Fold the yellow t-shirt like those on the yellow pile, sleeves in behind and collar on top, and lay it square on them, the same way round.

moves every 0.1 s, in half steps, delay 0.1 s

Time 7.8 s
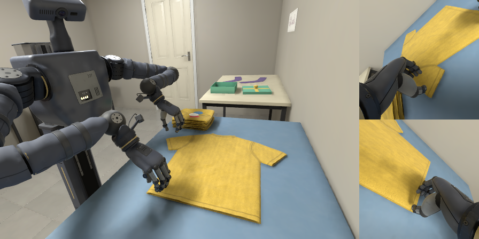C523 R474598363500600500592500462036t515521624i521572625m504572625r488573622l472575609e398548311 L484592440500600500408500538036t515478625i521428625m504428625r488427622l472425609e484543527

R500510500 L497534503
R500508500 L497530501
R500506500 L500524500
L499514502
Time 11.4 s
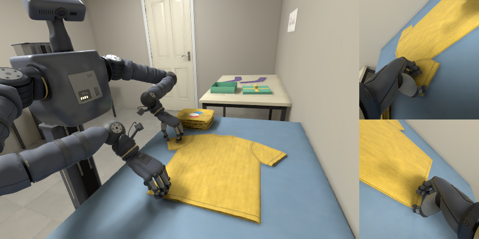C523 R474605363503600499592497462031t515525624i521570625m504571625r488568622l472570609e396552312 L483605440503600499408503538031t515475624i521429625m504429625r488431622l472429609e481550528

R505504498t503531488i499482494m500490497r500497500l501497500 L507506498t504467487i499518495m500511497r500503500l500503500
Rt502522491m500491498r500496500l501496500 Lt502478491m500509498r500504500l500504500
R503502499t501511496i500491497m500494499r500495500l500495500 L503502499t501490496r500505500l500505500
R505504498t501508497i500491498r500496500l500496500 L505504498t501492497i500510498m500503500r500505500l500505500
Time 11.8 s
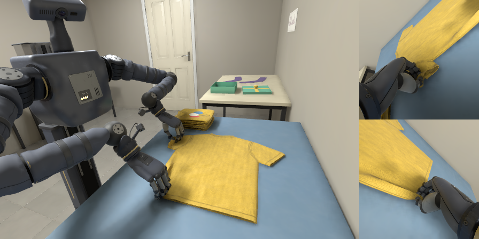C523 R475606362503600499592497462000t516546618i520560623m504562623r488564622l473566609e396552312 L485606440503600499408503538000t517453618i520439623m504440622r488436622l472433609e481550528

R505504498t501508497m500496500r500496500l500497500 L507506498t501494498i500509498r500505500l500505500
R505504498t501507498l500497500 Lt500495498
R505506498t501510496i500489497m500496500r500497500l500497500 L506508500t500493498i500509498m500503500r500503500l501503500
R506506496m500496499l500497500 L507508498
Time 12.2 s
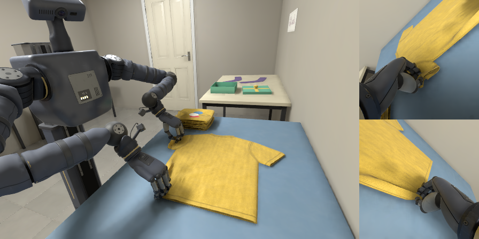C523 R475606362503600499593496462000t517545620i521560624m504560624r488559622l472561609e396552312 L485606439503600498408504538000t517454619i520440624m504441623r488441622l472439609e481550528

R506506496t501515493i499486495m500494498r500498500 L507506498t501488495i500512497m500504500r500502500l500502500
R508506497t501517492i499486495r500498500l500498500 L507508498t502483492i500514495m500505499r500502500l500502500
Rt502520490i499484494m501493498 L507508498t502479490i499516494m500506498r500502500l500502500
R506508496t503523488i499482493m501493497 L507506498t503476487i499518493m501507497r500502500l500502500
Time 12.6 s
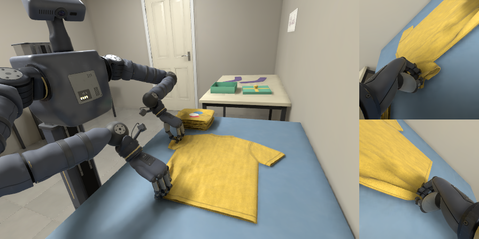C523 R476605362504600499592496462000t517545620i521559625m504558624r488557622l472558609e397552312 L486605439504600498408504538000t517455620i521441625m504444624r488443622l472441609e481550528

R506506496t503524487i499481492m501492497r500498500l500499500 Lt503475486i499519492m501507497r500502500l500502500
Ri499480492m500492497l500498500 L504506500i499520492m501508497r500502500l500502500
Rt503525487m500491497 Lt502475486i498521492
Rt503525486i501479491r500499500 Lr500502500l500501500
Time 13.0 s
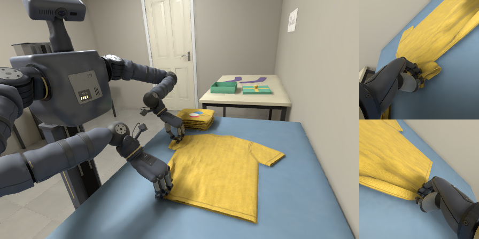C523 R477605362504600499593496462000t516546620i518560625m504558624r488555622l472557609e397552312 L487605439503600498408504538000t518454621i523441625m505445624r488446622l472444609e481550528

Ri502478491m501491496r500498500l500499500 Lt501474485i496521491m500508497l500502500
Rt503526485i500477491m501491496l500498500 Lt501474485r500502500
Rt502525486m501493497r500498500
Li497521491m500509496
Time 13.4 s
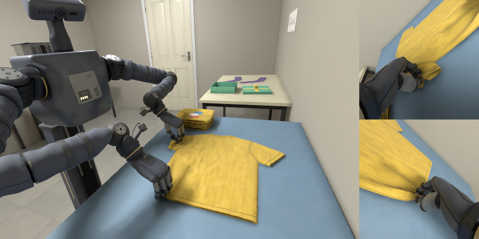C523 R477605361504600499592496462000t518547620i524559625m504554623r488553622l472555609e397552312 L487605438504600498408504538000t517452620i523442625m504445624r488448622l472446609e482550528

hold
Rt502526485i495477490m500493497r500499500l500499500 Lt503474485i496522491l500501500
Li493520491r500501500
Li492519492m501508496l500501500
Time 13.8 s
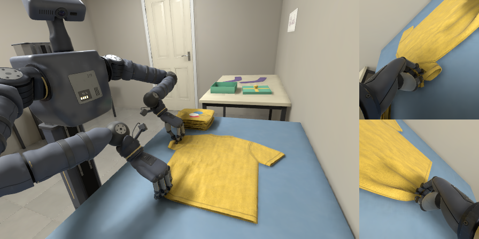C523 R477605361504600499592496462000t518548621i524559626m504553624r488552622l472554609e397552312 L487605439504600498408504538000t518450620i529445625m503447624r488448622l472447609e481550528

Ri496476490m501492497r500499500l501499500 Lt502476486m501508496r500502500l500501500
hold
Lm502509496l500501500
Rt503527484i497475489r500499500l500499500
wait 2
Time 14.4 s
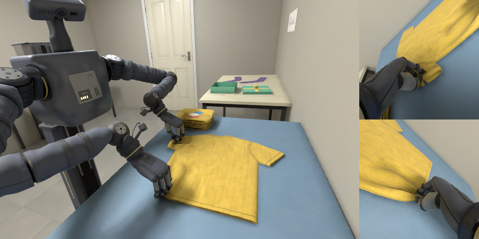C523 R477605362504600499593496462000t517547621i522559626m504553624r488550622l473552609e397552312 L487605439503600498408504538000t518449620i530446625m504446624r488450622l472448609e481550528

R501508498500500504500 L504500500503500503500
R501504498502500507500t503528484 L507492498504500506500
R501502496503500510500m500492496 L510484495503500508500m500510495
R503500497505500510500 L513476494505500509500
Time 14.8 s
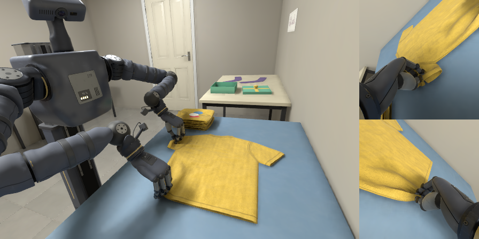C523 R477605361502600499593498462000t517547621i523559626m504553624r488550622l473552609e397552312 L488605439501600500407501538000t518448620i530446625m505446625r488450622l472448609e482549527

R503498497504500512500 L516472491505500510500
R506494496504500512500r500499500l500499500 L521468491505500510500
R508492497504500512500 L525468491504500512500
R508490497506500513500 L529468488506500513500
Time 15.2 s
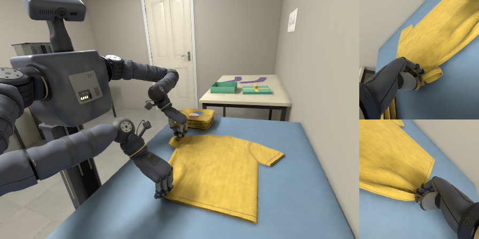C523 R478604361493600502592507462000t517548621i523560627m503552624r488550622l472552609e400550312 L491599437494600503408493538000t517448620i530446625m504446625r488450622l472448609e484545525

R509490495506500513500 L534468485506500513500
R510492495506500513500 L538470485506500513500
R512492498505500515500 L541474484505500515500e516476476
R512492496505500515500 L541478482505500515500
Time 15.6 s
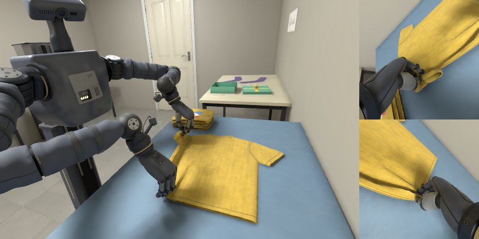C523 R479602360484598507591518463000t517548621i523560627m503552624r488549622l472551609e403548313 L498592434484598507409482537000t517448620i530446625m504446625r488450622l472448609e488541521

R510494495505500515500 L541482482506500513500
R510496495506500513500 L541486484506500513500
R510494495506500511500 L541490484504500512500
R508496497505500510500 L536494484505500510500
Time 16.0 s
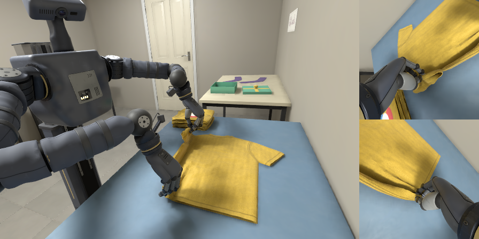C523 R482601359473596511589529464000t517548621i523560627m503552624r488549622l472551609e407547315 L507588430473596512412471536000t517447620i530446625m504446625r488450622l472448609e491537515

R507498498503500510500 L531498486505500509500
R507498498503500510500 L528500489503500508500
R505498498503500508500 L523500492502500507500
R505498498502500505500 L517502494500500504500
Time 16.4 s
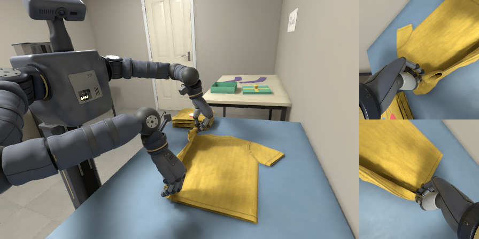C523 R483600359465593514586537465000t517548621i523560627m503552624r488549622l472551609e411546316 L514587427466593515414463535000t517447619i530446625m504446625r488450622l472448609e493537509

R503500499501500503500 L510502497
R500500500 L503500499
L500500500500500500500
hold
L498500499
